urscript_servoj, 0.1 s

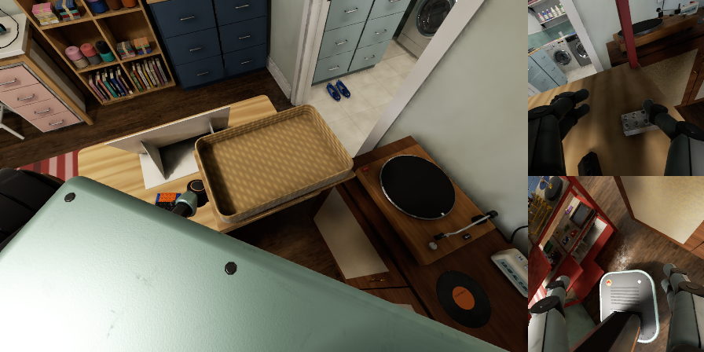R joints -42 2 81 69 -22 36, 170 -175 765, 48 34 -81, 0 -92 -39, 126, tips 0 -75 146, 12 74 147, -12 74 147. L joints -13 14 77 98 -46 -36, 450 178 915, 63 -68 -38, -77 -54 -34, 74, tips 0 46 145, 12 -45 146, -12 -45 146. Torso joints 926. Base. Camera 111 25 1669, 44 17 -88, 37 -93 0
servoj([-0.7291, 0.0421, 1.4218, 1.2064, -0.3833, 0.6362]) # right
rq_move(0) # right
set_thumb([0.000, -0.075, 0.146]) # right
set_index([0.012, 0.074, 0.147]) # right
set_middle([-0.012, 0.074, 0.147]) # right
servoj([-0.2225, 0.2365, 1.3449, 1.7036, -0.8009, -0.6234]) # left
rq_move(105) # left
set_thumb([0.000, 0.046, 0.145]) # left
set_index([0.012, -0.045, 0.146]) # left
set_middle([-0.012, -0.045, 0.146]) # left
set_torso([0.926])
set_base([0.000, 0.000, 0.0000])

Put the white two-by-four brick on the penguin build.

servoj([-0.7290, 0.0420, 1.4220, 1.2049, -0.3834, 0.6376]) # right
servoj([-0.1927, 0.2329, 1.2904, 1.7208, -0.8104, -0.6572]) # left
set_index([0.012, -0.046, 0.146]) # left
